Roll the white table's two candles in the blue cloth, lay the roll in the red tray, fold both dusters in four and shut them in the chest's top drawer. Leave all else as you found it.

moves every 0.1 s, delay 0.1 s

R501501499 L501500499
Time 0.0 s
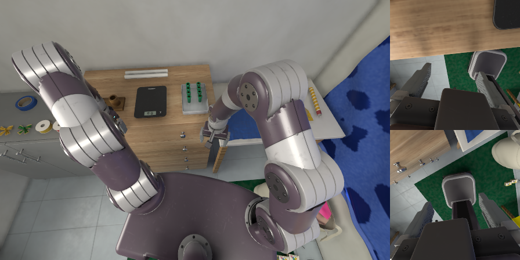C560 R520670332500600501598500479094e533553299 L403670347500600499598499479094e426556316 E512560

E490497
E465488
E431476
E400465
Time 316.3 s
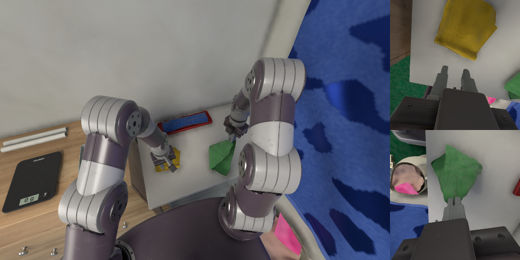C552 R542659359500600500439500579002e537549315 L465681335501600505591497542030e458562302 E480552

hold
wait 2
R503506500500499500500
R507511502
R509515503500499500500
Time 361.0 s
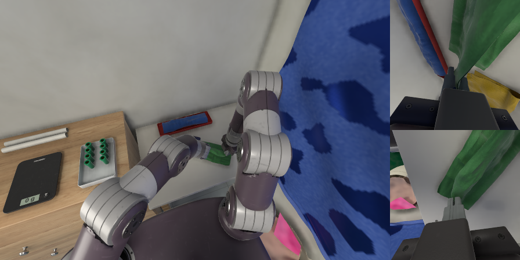C552 R542689356499600509455492589002e539566331 L487690372470572562478559422006e482595299 E480552

R497515489497500498500 L496516488499500500500
R497514490497501498500 L496516489
R498509493 L498509493
hold
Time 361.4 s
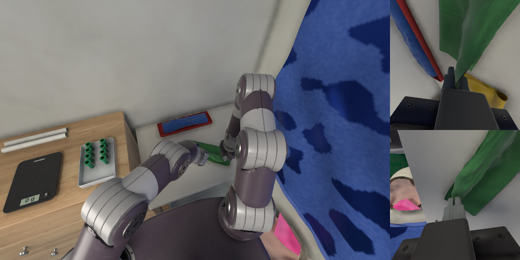C552 R540696351501600503455497589002e538572334 L486697367470573561478557421006e482598298 E480552

L500500499
hold
hold
hold
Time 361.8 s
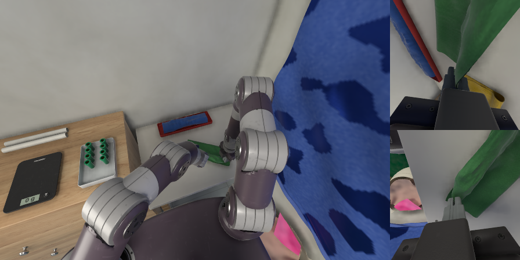C552 R540696351501600504455497589002e538572334 L486697367470573561478557421006e482598298 E480552

hold
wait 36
R500499500 L499499499
R500492502501500500500 L500493502
R501485505502499501500 L502486505
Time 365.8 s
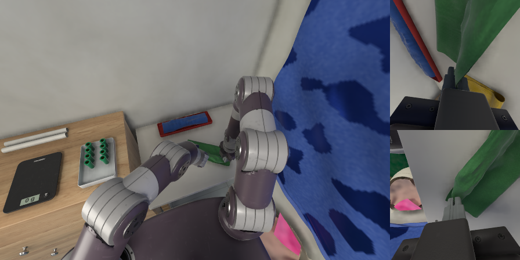C552 R540696351501600504455497589002e538571334 L486697367470573561478558421006e482598298 E480552

R502482507503499502500 L503482508501500500500
R502483509504500502500 L503481510
R502483511504500502500 L503482511501500500500
R503483512504500501500 L504482513501500499500
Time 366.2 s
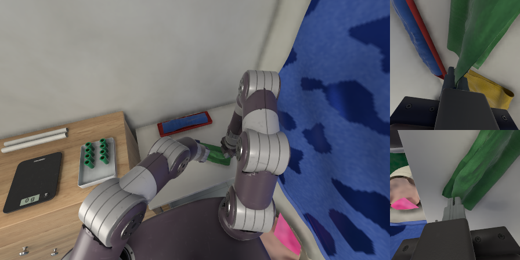C552 R541689355499600508455493589002e539565331 L487690370470572562478558421006e482594298 E480552

R504484514504500501500 L504484515502500499500
R505485518504500501500 L505484518502500499500
R506486520503500501500 L506484520503501499500
R506486523504499500500 L507485522503501498500
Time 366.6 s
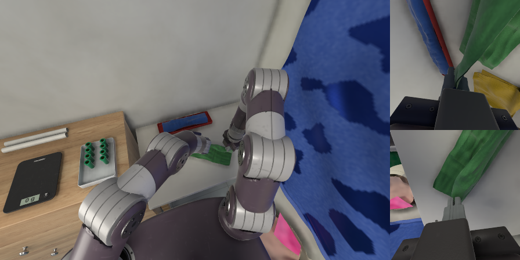C552 R543681363497599514455486588002e541561326 L489682378471571564479560423006e481591301 E480552

R506490524504499500500 L506489524503501498500
R506495525504500500500 L506493525503501498500
R506500524504500500500 L507497525504501498500
R506502524504500500500 L507500524504501498500
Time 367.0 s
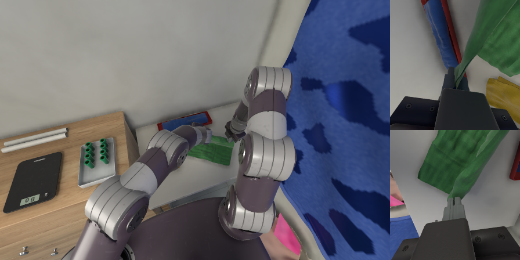C552 R546677372497598518454482587002e542561327 L492678387473570566480563425006e481593303 E480552

R506503523504500499500 L507503523504502498500
R506504521503500499500 L506504522504502497500
R505506519503500499500 L505505520504502497500
R505508517503500499500 L505507518504502497500
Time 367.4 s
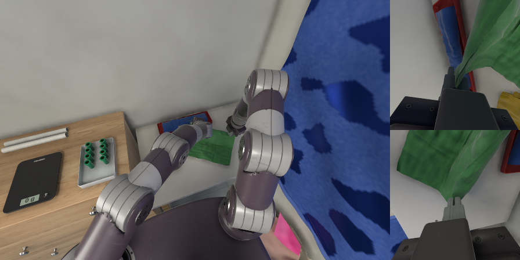C552 R549679383498597523454478586002e543566332 L495679399477567570481568429006e481603308 E480552

R504510516503500499500 L505510516505502497500
R503511514503500499500 L505511514504502497500
R502507507 L503507508
R500502500 L500503501
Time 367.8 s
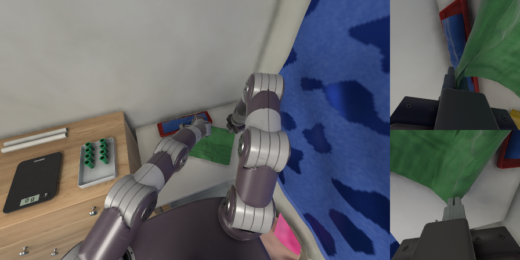C552 R551683390499596526454476585002e544571335 L497683406481565574481571432006e480612309 E480552

R498500492500500501500 L497501491500500501500
R495500484498500501500 L495501484499499502500
R495500481497500501500 L495501480498498502500
R494501480497500501500 L494501479497498502500
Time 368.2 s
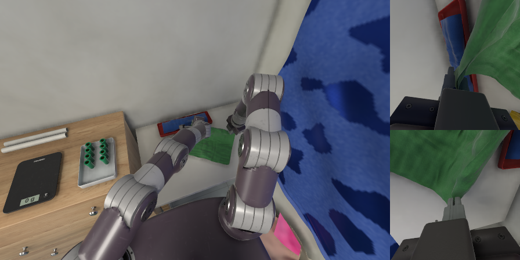C552 R550683386498597525454477586002e544569334 L496683402480565573481571432006e481608308 E480552

R494502479496500501500 L493502479497498503500
R494501479496500500500 L492503478497498503500
R494505477495500500500 L493506478496498503500
R494508477495500500500 L493509478496498502500
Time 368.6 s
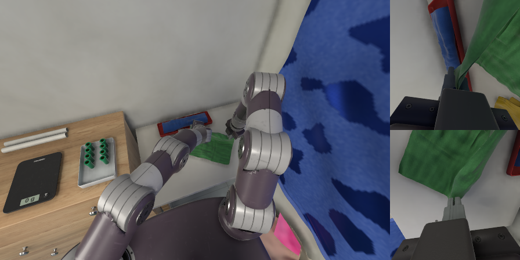C552 R547684378497598520454481587002e543567332 L494684394475567570480567428006e482602305 E480552

R494511478495501500500 L493512478496498502500
R494513478495500499500 L493514478497499503500
R494514479495500499500 L493514479497499502500
R494512481497500499500 L494513481498499501500
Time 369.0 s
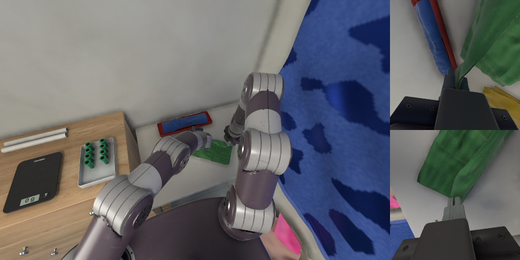C552 R545688370498599513455487588002e542568333 L491689386472570566479563425006e482601304 E480552

R495511482498500499500 L494512482498500501500
R496511483498500498500e499502500 L494512483498500501500e502496499
R496510484498500499500 L495511484e502497499
R496509486498500499500 L495510486499500500500
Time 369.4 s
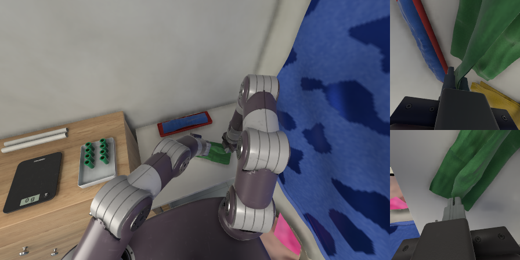C552 R543694362500600509455492589002e540571334 L489694378470571563479560423006e483601302 E480552

R497506491 L496506491499500500500
L498502496
hold
hold
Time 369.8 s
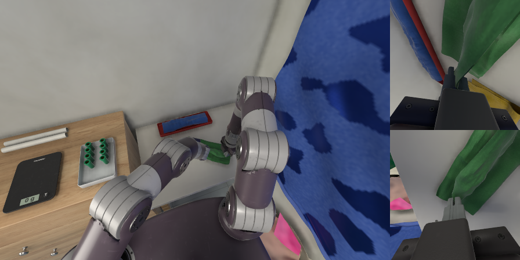C552 R542695359500600507455494589002e540572334 L488696375470572563479559422006e483600302 E480552

R498503495499500500500 L498503495499501499500
R497506491498500499500 L497505491499502498500
R496508489498500499500 L496506489498502497500
R496508489498501499500 L496507488498503497500
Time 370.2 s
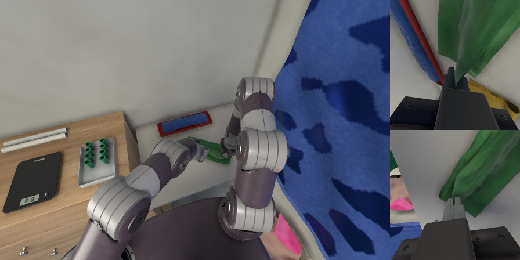C552 R541697356501600505455496589002e539573335 L487697372473574562479558422006e481599301 E480552

R496510489498500500500 L496507488498503496500
R496511490497500500500 L496508488498503495500
R497511492497500500500 L496507489498504495500
R498510494498500500500 L497506490498504495500
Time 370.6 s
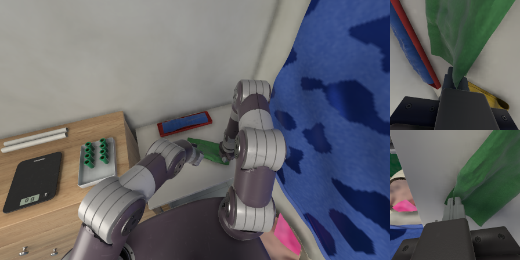C552 R540701352501600501455500589002e538577337 L486700367481577561478558421006e478598299 E480552

R499506496 L498504493
hold
hold
hold
hold
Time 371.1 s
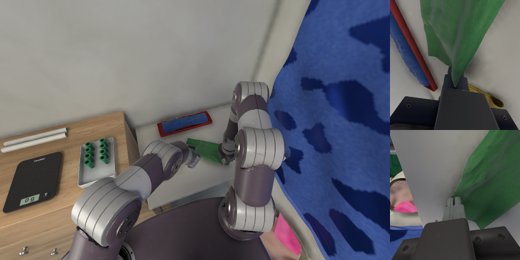C552 R540703352501600500455500589002e538578337 L485701366484578561478557421006e477598299 E480552

R500501499500500500514 L499500499500500500510
hold
L500500499500501499497
L500501499501501499492
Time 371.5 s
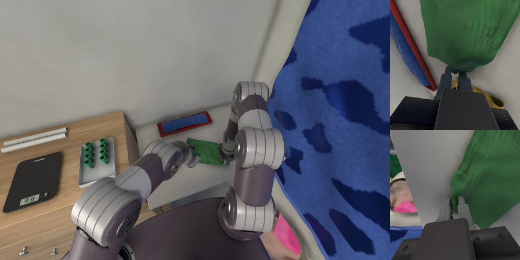C552 R540703352501600500455500589016e538578337 L485701366485578561478557421014e477598298 E480552

L499501498501500500500
L499500499500500500509
L500500499
R499500499
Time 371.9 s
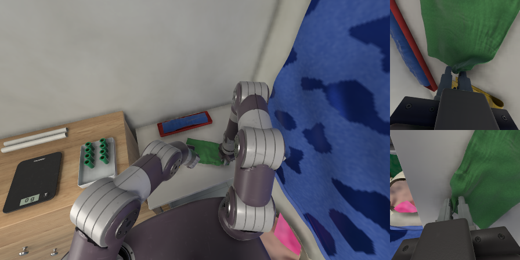C552 R540703352501600500455500589016e538578337 L485701366485578561478557421016e476598298 E480552

R499500499500500500512 L500501499500500500504
R499499499 L499500498
R500498499500500500514 L500498497
R500495499 L500495494
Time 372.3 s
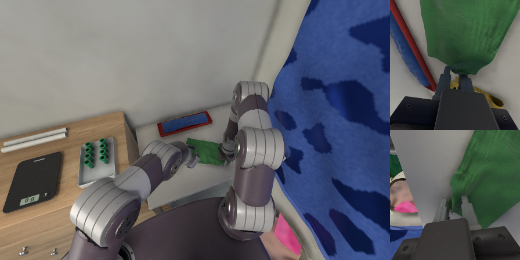C552 R540702352501600500455500589032e538577337 L485701365485578561478557421020e477597298 E480552

R500491498 L500493491
R499486498 L501490486
R499482499 L501486483500500500503
R498483502500498500500 L501485485498500497500
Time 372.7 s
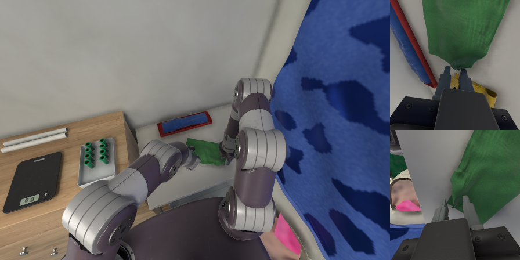C552 R540697352500600500455500589032e538572335 L486696360485578561478557421023e477592295 E480552

R496485506499495501504 L501484491494501494500
R495486508499492501500 L500485494490501491500
R494486510500491501504 L500484493489501490505
R493485510499491501500 L500482490489502489500
